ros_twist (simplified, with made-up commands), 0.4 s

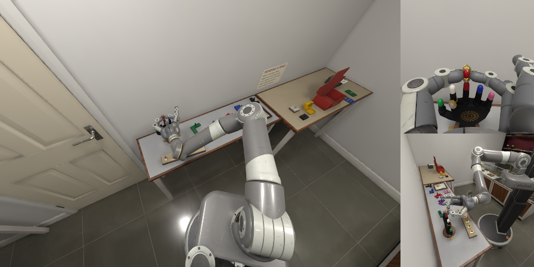R 558 521 275, 78 63 -1, 63 -78 2, 12, tips 0 -19 159, 30 97 176, 0 16 160, -30 94 176. Camera 11 171 952, 57 12 -82, 20 -98 0

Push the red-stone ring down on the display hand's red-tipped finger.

twist: {linear: {x: 0.004, y: 0.002, z: -0.023}, angular: {x: 0.01, y: -0.01, z: 0.00}}
gripper: {position: 0.000}
thumb: {thumb_x: 0.000, thumb_y: 0.001, thumb_z: -0.003}
index: {index_x: 0.000, index_y: -0.002, index_z: 0.000}
middle: {middle_x: 0.000, middle_y: 0.002, middle_z: 0.003}
ring: {ring_x: 0.000, ring_y: 0.000, ring_z: 0.000}
